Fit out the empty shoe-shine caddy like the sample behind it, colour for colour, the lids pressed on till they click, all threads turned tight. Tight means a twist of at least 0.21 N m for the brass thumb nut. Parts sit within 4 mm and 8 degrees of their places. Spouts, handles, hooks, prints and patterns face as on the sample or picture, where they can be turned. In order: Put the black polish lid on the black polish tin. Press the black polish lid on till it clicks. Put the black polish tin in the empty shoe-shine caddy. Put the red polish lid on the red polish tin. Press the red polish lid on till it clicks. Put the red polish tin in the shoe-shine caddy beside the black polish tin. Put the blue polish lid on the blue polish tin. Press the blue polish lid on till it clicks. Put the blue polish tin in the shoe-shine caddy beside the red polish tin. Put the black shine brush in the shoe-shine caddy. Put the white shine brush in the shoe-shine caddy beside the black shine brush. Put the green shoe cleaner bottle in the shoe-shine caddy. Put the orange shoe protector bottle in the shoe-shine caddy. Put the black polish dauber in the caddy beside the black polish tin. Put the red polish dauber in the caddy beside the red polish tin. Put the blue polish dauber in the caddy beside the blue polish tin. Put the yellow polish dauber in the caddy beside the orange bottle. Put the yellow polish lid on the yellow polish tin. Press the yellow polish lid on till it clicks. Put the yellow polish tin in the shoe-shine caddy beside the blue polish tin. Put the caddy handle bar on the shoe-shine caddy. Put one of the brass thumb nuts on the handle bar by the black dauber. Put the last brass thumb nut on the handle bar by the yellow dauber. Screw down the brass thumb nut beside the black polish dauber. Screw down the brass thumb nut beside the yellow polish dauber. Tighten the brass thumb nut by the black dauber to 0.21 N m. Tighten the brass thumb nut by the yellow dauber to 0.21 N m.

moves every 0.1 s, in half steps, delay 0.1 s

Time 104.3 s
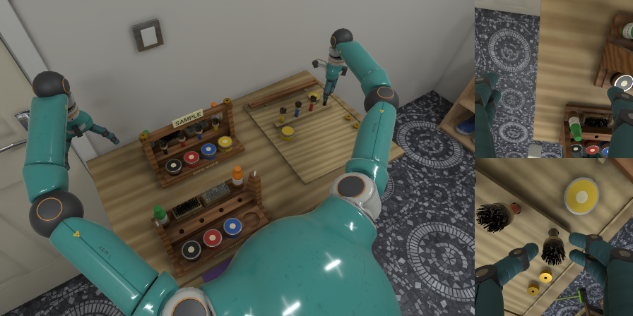C552 R590709493500600500540500592036t500473645i512526647m488526646e606656420 L395675392499600500582500558126t500575645i512426647m488426647e413639323

R500504500i500495500m500496500
Rt500504500i500495500m500496500
Rt500504500i500495500m500496500
Ri500495500m500496500
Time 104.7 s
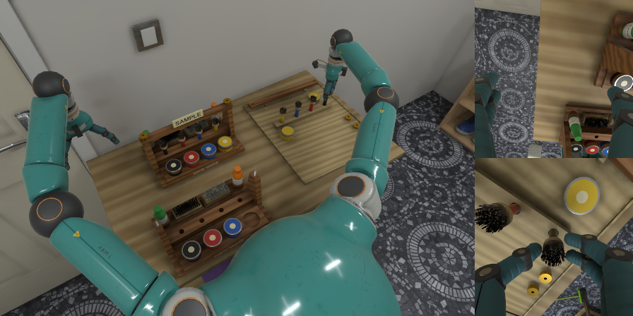C552 R590710493500600500540500591026t500478645i512520647m488521646e606657420 L395675392499600500582500558126t500575645i512426647m488426647e413639323

Rt500504500i500495500m500496500
Rt500504500i500495500m500496500
Rt500499501i500500499m500496501
Rt500498500i500500499m500496500
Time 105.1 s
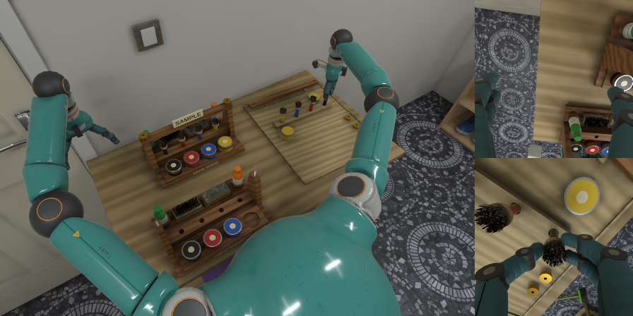C552 R590710493500600500540500592019t500480645i512516647m488517646e606657420 L395675392499600500582500558126t500575645i512426647m488426647e413639323

Rt500503499i500496499m500499499
R500498500t500509497i500493498m500498498
R500492500i500495499m500499499
R500476500i500494499m500497499
